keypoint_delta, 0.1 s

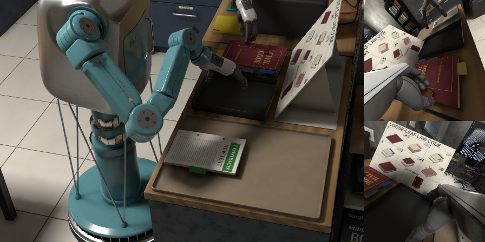R 82 1040 1469, 11 94 31, 94 0 -33, 96, tips 15 -12 123, 21 106 124, 4 106 125. L 176 1079 1807, -1 100 0, -43 -1 90, 29, tips 15 -25 124, 24 -69 125, 7 -69 125. Base. Camera 1143, -3 63 78, 100 5 0

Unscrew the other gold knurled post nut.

R500500500 L500495501499500503503500495t500502500i500499500m500498500 B500500500
